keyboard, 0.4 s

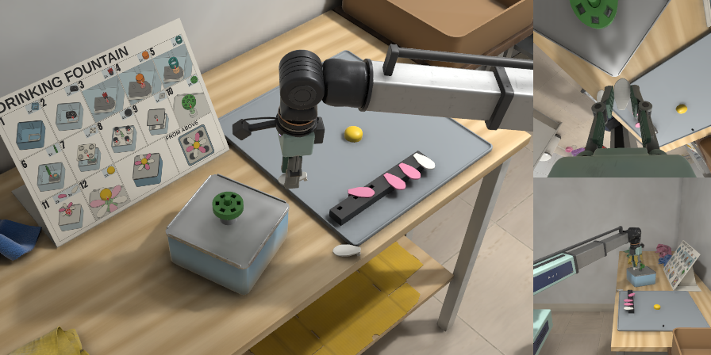R 46 943 910, -5 100 7, -14 -7 99, 26. Base. Camera 1109, 0 72 69, 100 0 0

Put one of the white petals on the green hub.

> a76 r53 s21 k2 e3 j4 x26
